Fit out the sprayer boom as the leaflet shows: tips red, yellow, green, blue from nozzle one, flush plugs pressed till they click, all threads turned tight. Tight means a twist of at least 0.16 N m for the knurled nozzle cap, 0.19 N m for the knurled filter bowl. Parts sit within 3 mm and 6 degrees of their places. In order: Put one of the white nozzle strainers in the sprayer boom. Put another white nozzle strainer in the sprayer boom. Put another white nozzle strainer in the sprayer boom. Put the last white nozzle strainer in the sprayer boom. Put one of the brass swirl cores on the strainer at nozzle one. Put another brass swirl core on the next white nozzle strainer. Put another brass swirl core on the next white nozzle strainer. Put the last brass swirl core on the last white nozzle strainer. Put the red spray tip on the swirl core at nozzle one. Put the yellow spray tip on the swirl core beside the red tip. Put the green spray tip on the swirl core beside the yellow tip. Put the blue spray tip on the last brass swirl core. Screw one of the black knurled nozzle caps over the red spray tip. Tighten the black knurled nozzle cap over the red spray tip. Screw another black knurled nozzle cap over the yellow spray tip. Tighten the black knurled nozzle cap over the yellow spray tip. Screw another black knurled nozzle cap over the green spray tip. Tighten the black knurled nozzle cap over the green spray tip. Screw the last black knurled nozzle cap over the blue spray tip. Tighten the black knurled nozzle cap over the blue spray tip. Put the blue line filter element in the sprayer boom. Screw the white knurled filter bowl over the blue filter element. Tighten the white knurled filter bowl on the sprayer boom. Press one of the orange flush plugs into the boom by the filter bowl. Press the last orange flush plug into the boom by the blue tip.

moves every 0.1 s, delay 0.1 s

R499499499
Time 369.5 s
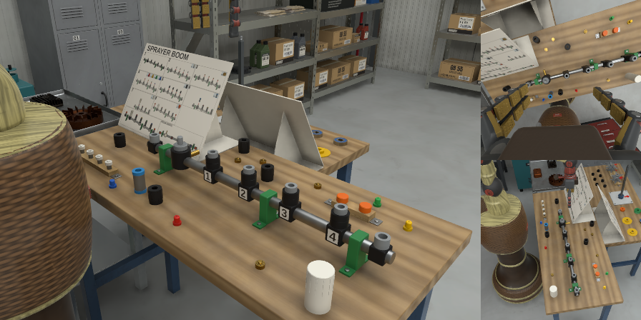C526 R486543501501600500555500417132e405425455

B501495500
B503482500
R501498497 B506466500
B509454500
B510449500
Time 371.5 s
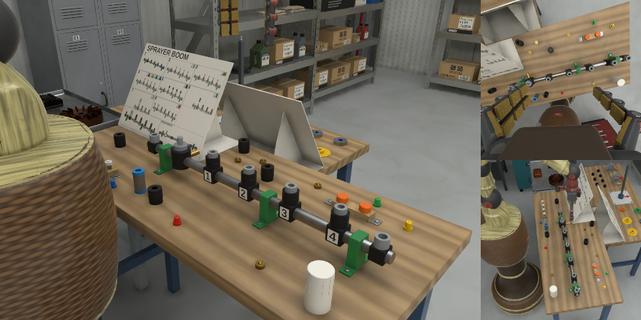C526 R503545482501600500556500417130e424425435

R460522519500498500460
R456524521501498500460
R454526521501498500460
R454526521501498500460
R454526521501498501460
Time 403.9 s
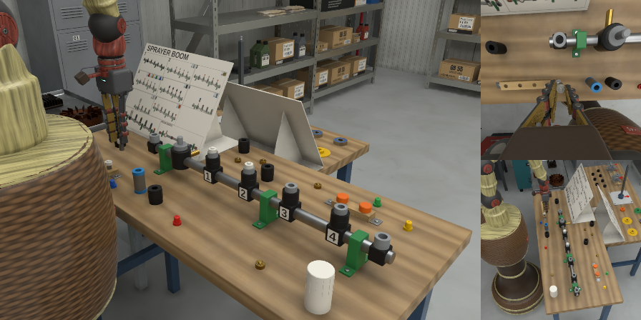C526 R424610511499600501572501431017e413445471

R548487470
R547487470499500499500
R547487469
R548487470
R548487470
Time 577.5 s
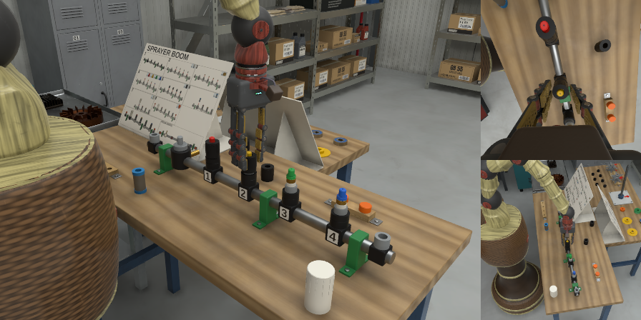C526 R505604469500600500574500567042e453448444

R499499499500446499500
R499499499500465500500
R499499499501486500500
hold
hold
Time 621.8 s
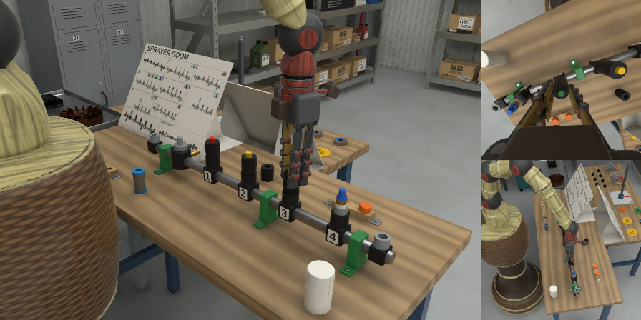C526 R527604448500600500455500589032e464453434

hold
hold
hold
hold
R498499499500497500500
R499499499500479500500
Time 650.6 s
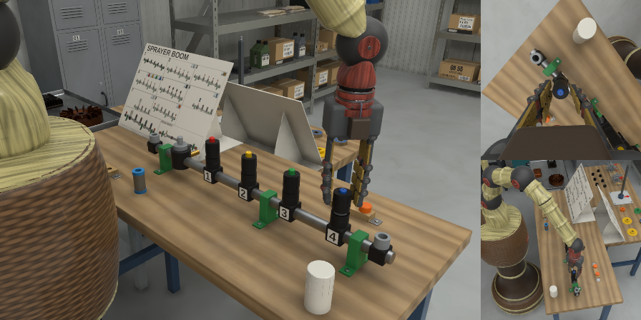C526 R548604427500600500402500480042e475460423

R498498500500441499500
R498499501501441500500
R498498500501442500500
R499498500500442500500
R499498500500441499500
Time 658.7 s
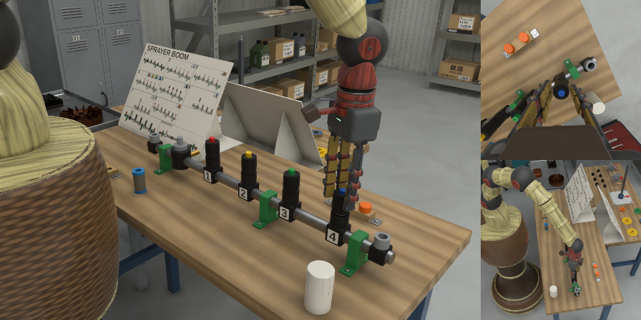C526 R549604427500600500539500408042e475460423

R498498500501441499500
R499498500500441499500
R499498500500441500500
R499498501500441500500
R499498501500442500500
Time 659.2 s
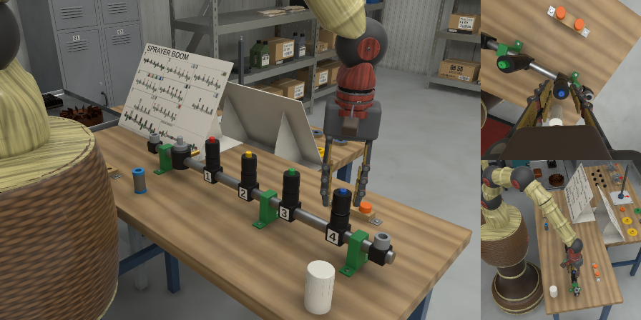C526 R548604427500600500599500487042e475460423

R498499500500444499500
R498498500501447499500
R498498500501460500500
R499498500500480500500
hold
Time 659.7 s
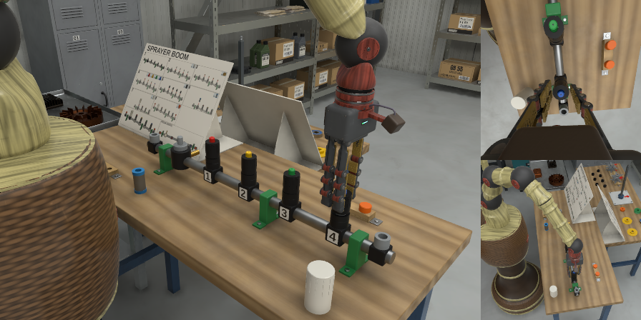C526 R548604427500600501573500568042e475460423

hold
hold
R498498500500500500460
R499498500500500500460
R499498500500500500460
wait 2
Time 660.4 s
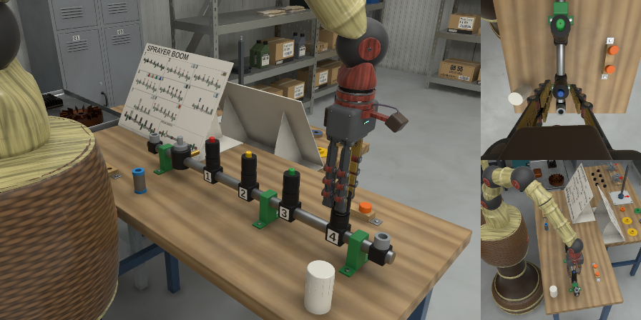C526 R549604427500600500566500575042e475461423

R498498501500500500461
hold
hold
hold
hold
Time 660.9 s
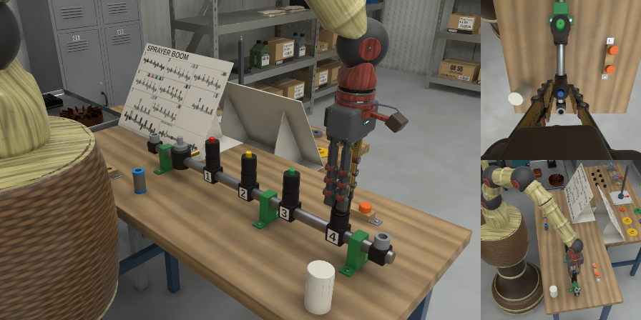C526 R548604427500600500566500575032e475460423

R498498500500510500500
R498498500500529500500
R498498500500545500500
R498498501499554500500
R498498501499557500500
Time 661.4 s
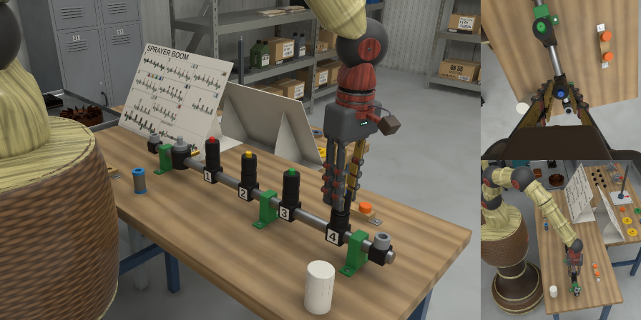C526 R548604427500600501588500547032e475460423

R498498501499559500500
R498498501500559500500
R498498501500559501500
R498498501500559501500
R498498501500559500500
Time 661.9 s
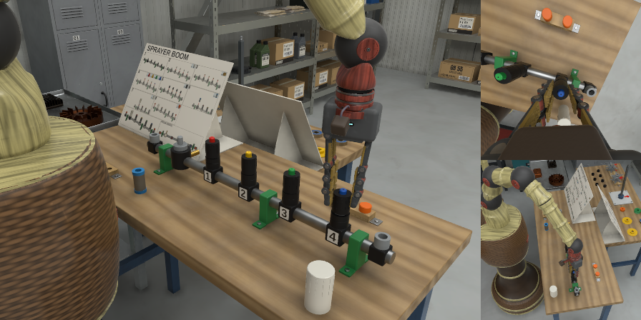C526 R549604427500600500586500449032e475460423

R498498501500559501500
R498498501500559501500
R498498501500559501500
R498498501500559500500
R498498501500559500500
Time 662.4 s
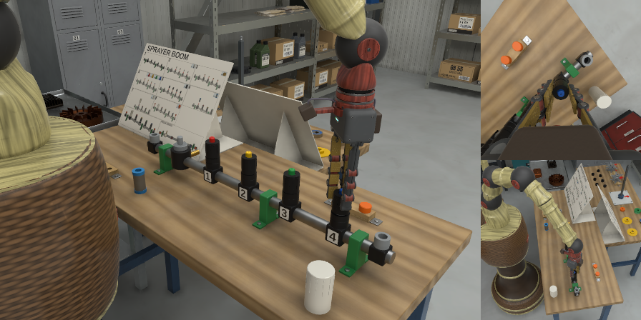C526 R549604427500600500499500400032e475460423

R498498501500559500500
R498498501500559501500
R498498501500559501500
R498498501500559501500
R498498501499559501500
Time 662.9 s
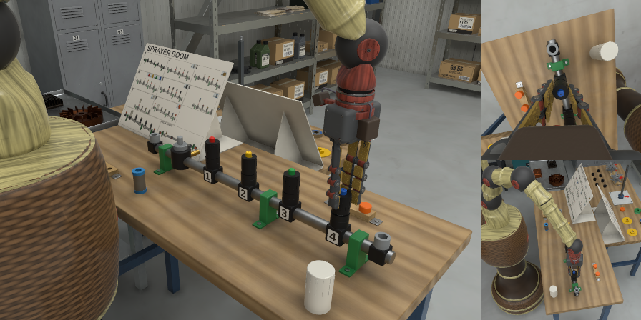C526 R548604427500600500413501450032e475460423

R498498501499559501500
R498498501500559501500
R498498501500559500500
R499498501500559501500
R499498501500557501500
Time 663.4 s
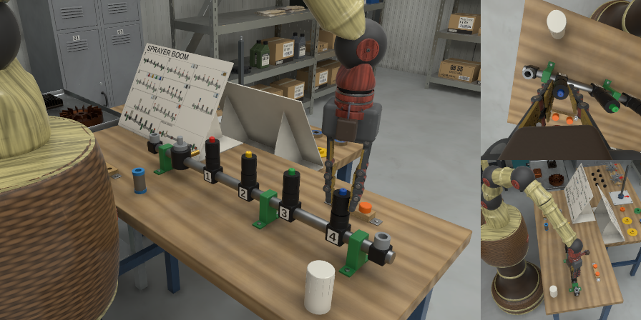C526 R548605427501600500413501550032e475460423

R499498501500553500500
R499498501500540500510
R499498501500520500500
hold
hold
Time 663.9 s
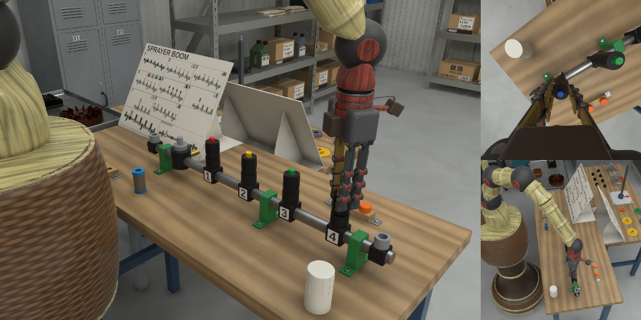C526 R548605427500600500472500596032e475460423

hold
hold
hold
hold
R498498500500490500500
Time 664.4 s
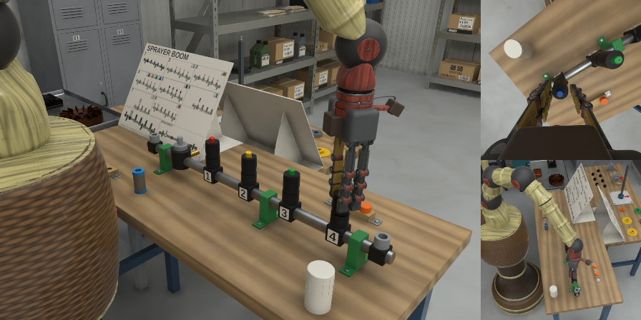C526 R548605427500600500472500596042e475461423

R498498500500472500500
R498498500500455500500
R499498500500446500500
R499498500501442500500
R499498500501441500500
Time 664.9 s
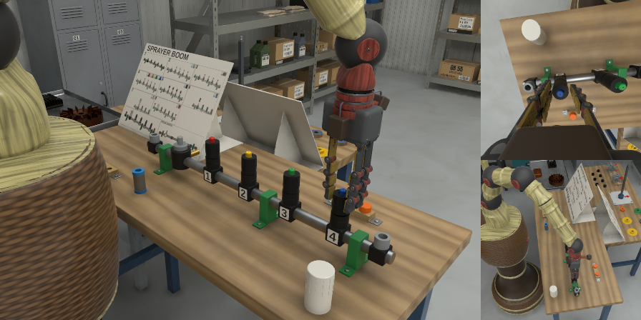C526 R548604427500600500426500568042e475461423

R498498500501441500500
R498498500500441500500
R498498500500441500500
R499498501500441500500
R499498501501442500500
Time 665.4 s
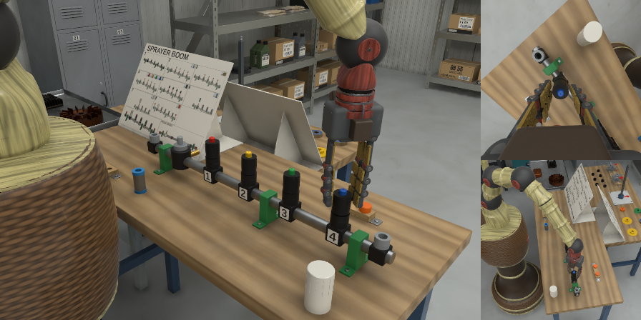C526 R548604427500600500402500480042e475461423

R499498500501442500500
R498498499501441499500
R498498500500441499500
R498498500500441500500
R499498501500441500500
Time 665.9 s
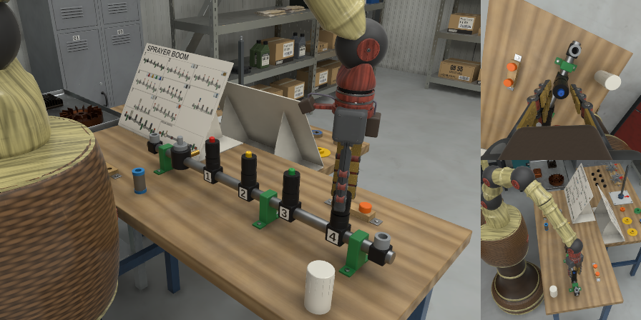C526 R548604427500600500477500403042e475460423

R500498500501441500500
R499499500500441500500
R499498500500441499500
R498498501500441499500
R498498501501442500500
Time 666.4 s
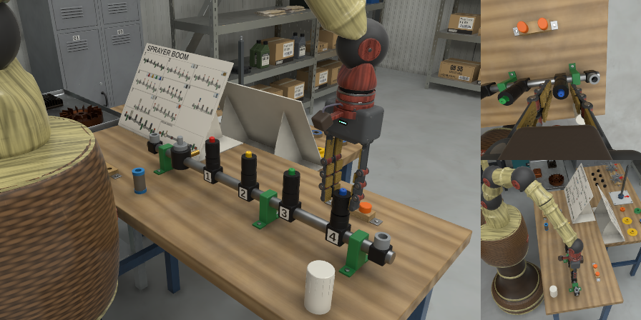C526 R549605427500600500573500432042e475461423

R498498500500441500500
R499498500500441500500
R499498500500441500500
R499498501501444500500
R498498500501447500500
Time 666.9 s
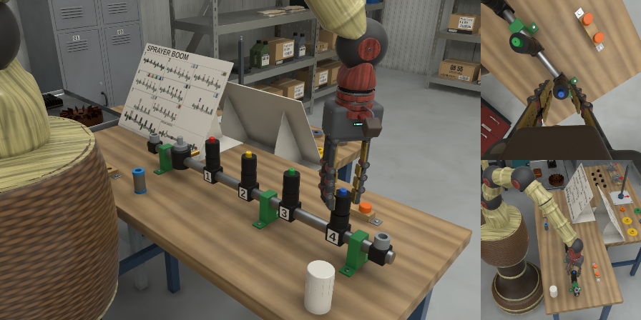C526 R548604427500600500596500528042e475461423

R498498500500460499500
R498499500500480499500
hold
R499498500
hold
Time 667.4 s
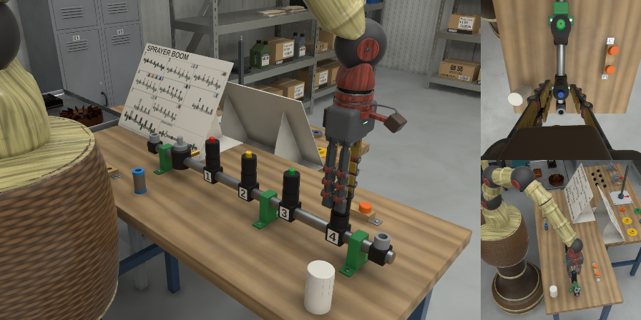C526 R548604427500600500566500575042e475460423

hold
R499498500500500500460
R499498501500500500460
R498498501500500500460
hold
R498498500500500500460
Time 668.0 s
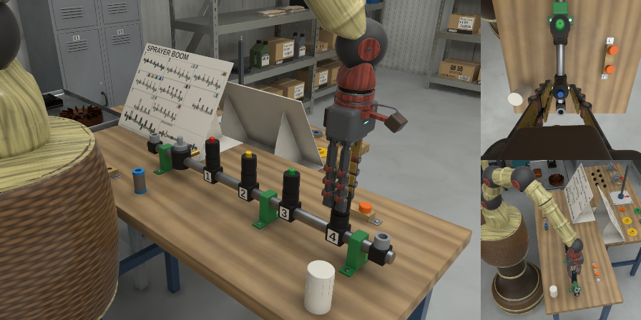C526 R548604427500600500566500575037e475461423

hold
hold
hold
R499498500500503500500
R499498500500520500500
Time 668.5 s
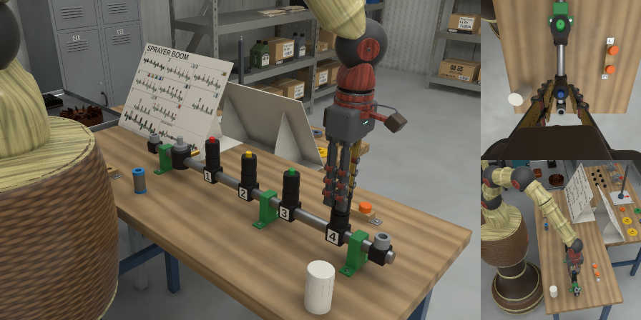C526 R548604427500600500567500575032e475461423

R499498500500539500500
R499498500499551500500
R499498500499556500500
R499498500499558500500
R498498500500559500500
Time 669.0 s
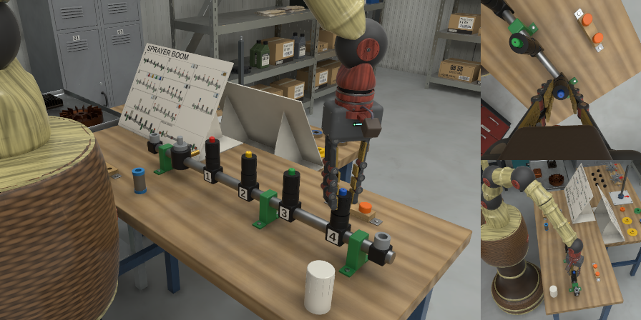C526 R548604427500600500598500518032e475460423

R498498500500559500500
R498498500499559501500
R498498500499559501500
R497498500500559501500
R497498500500559500500
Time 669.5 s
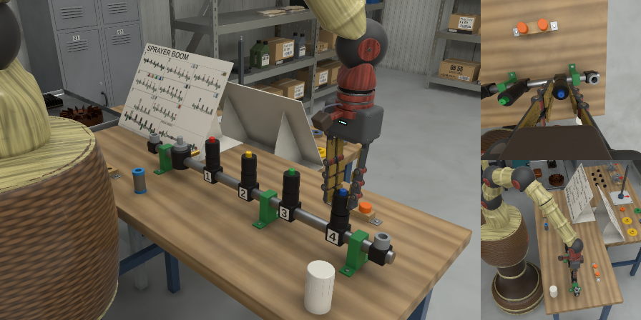C526 R549605427500600500557500418032e475461423

R497498500500559500500
R497498501500559501500
R497498501500559501500
R497498501500559500500
R497498501500559500500
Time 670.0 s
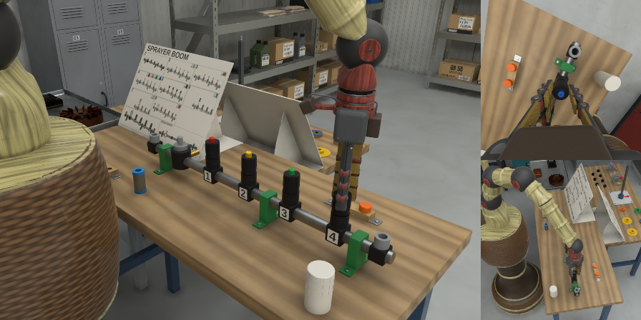C526 R549605427500600500458500409032e475461423

R497498502500559501500
R497498502500559501500
R498498502500559501500
R498498502500559500500
R498498502500559500500
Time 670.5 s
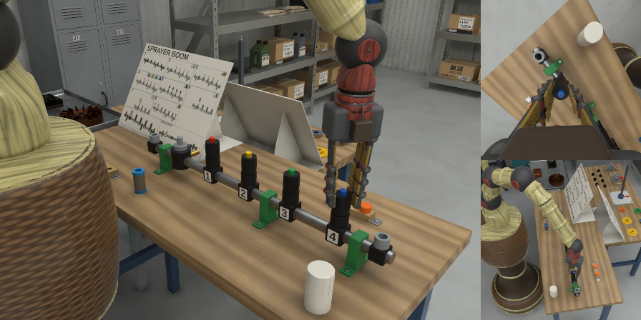C526 R548605427500600500400500491032e475460423

R498498502500559501500
R499498502500559501500
R499498502500557501500
R499498502500548500500
R498498501500537500500
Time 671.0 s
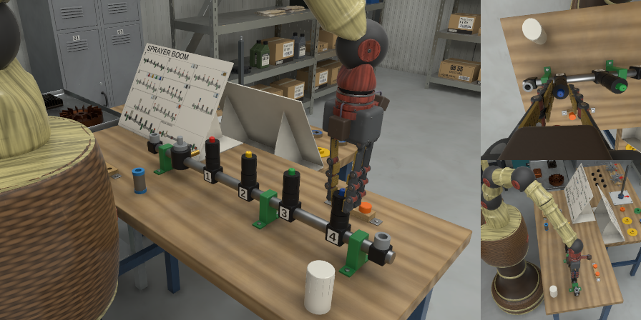C526 R549605427500600500439500579032e475461423

R497498500500526500500
R498498501500518500500
R499498501500511500500
R499498501500507500500
R498498500500504500500
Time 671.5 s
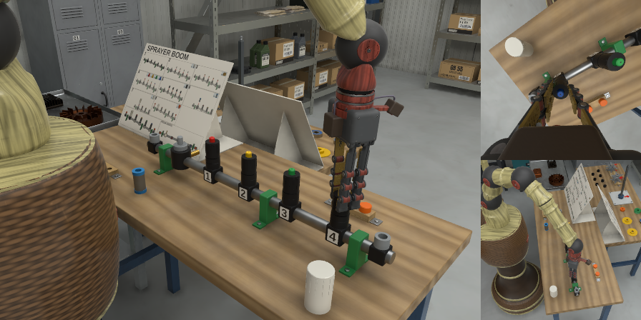C526 R549605427500600500470500595032e475461423

hold
hold
R498498500500502500517
hold
hold
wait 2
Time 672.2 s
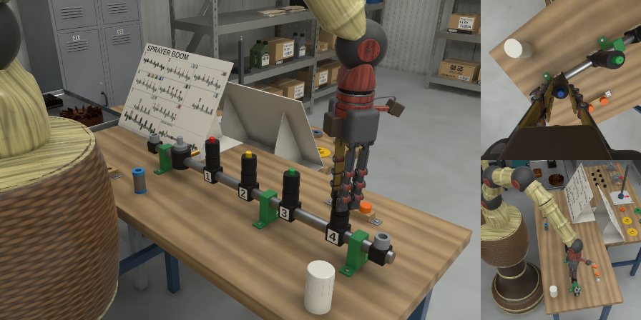C526 R549605427500600500472500596032e475461423

R499498501500500500500
hold
hold
hold
hold
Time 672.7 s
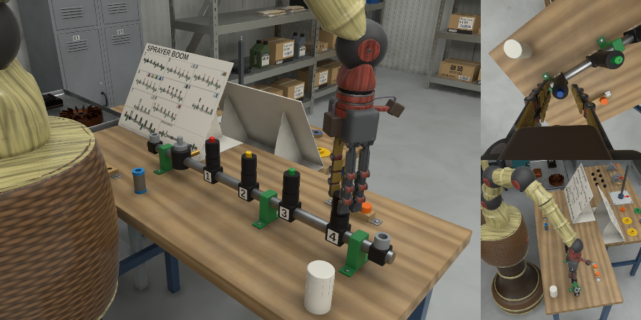C526 R548605427500600500472500596049e475461423

R498490500
R498482500
R498474500500496500500
R495473502500490500500
R491477505500481500500
R486483508500474500500
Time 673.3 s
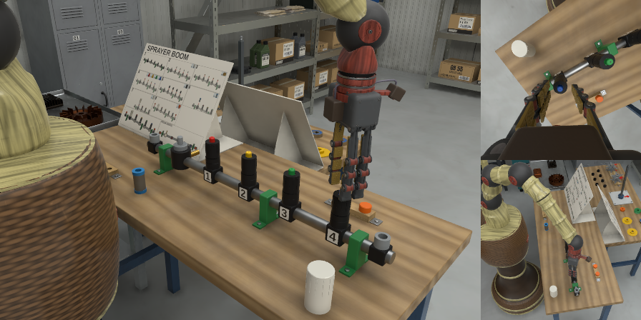C526 R548596427500600500466500594049e471456423

R478488512500469500500
R471491516500466500500
R460494522500463501500
R453496527500461501500
R448498529500459501500
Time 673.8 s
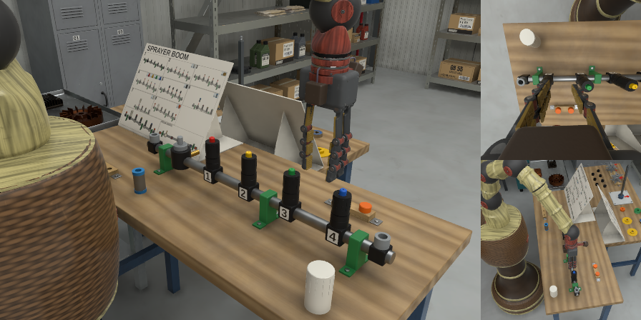C526 R536591434501600500422500562049e462448426

R447498529501458500500
R448498529501456501500
R447498529501455501500
R448498530500455501500
R448499529500454501500
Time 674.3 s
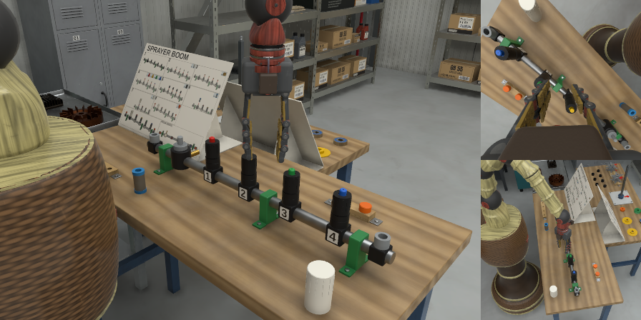C526 R510591449501600500400501491049e446441433

R448500529501453501500
R448503529501453501500
R448508529501454501500
R449512528501455502500
R450515528501456502500
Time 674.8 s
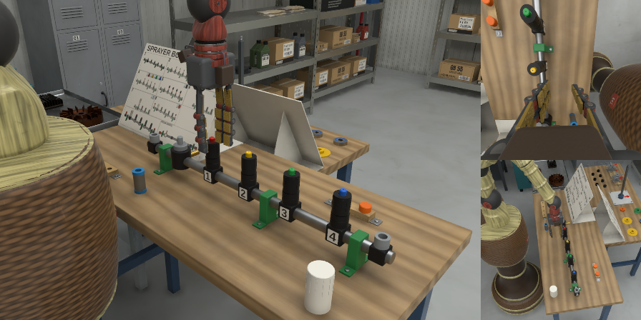C526 R483593465501600499439500421049e432437438

R451516528501456501500
R451518527501457501500
R451520526501459501500
R453521526501461501500
R454521526501463501500
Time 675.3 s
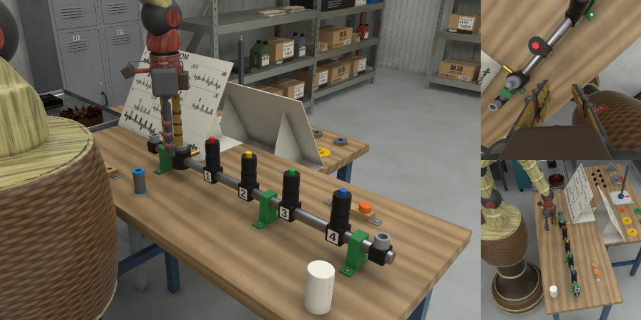C526 R458602479501600499511499401049e426439448

R458520523501466502500
R463518520501469502500
R473515514502474502500
R482513510502480501500
R491510504501489501500
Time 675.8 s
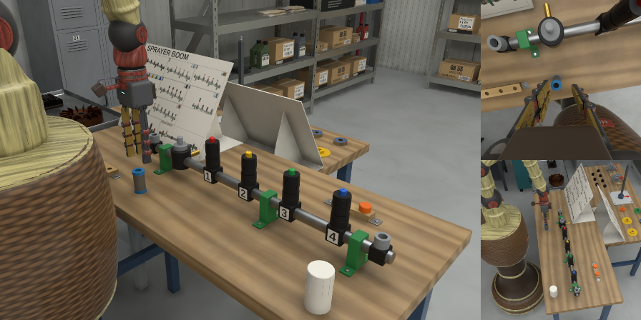C526 R439612491501600499565499424049e421445461

R497507501
hold
R500500499501500500500
hold
hold
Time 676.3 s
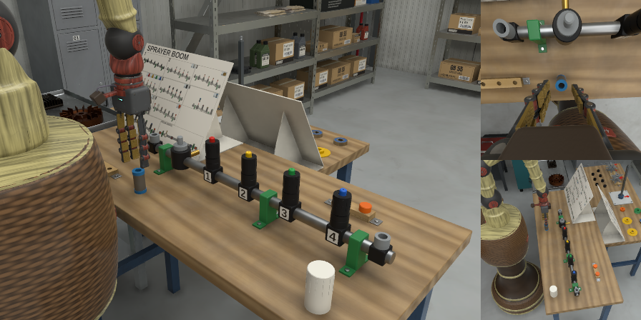C526 R437616492500600500572500431049e421447464

hold
hold
R501499498
hold
hold
hold
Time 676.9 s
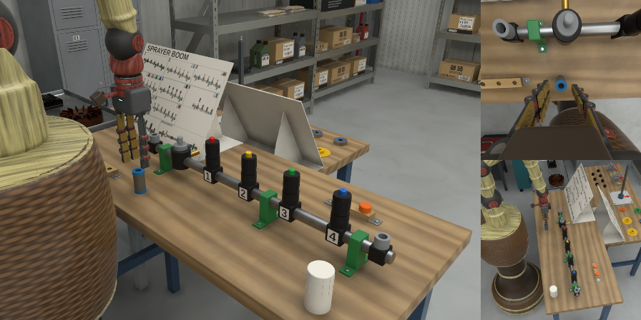C526 R437616492500600500572500431049e422448464

R500506498
R500514498
R500519497
R501518499
R500514498
R500508498
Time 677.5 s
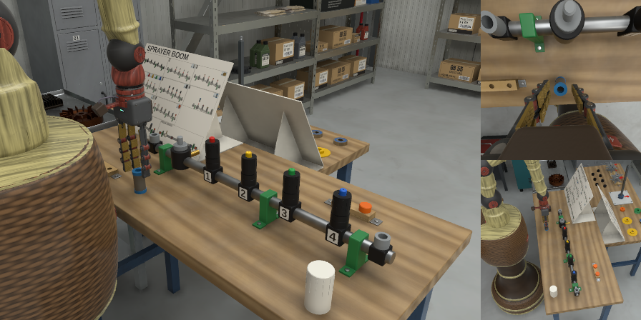C526 R437623491500600500572500431049e425453469

R499503498
hold
hold
R500498499500500500460
R500498499500500500460
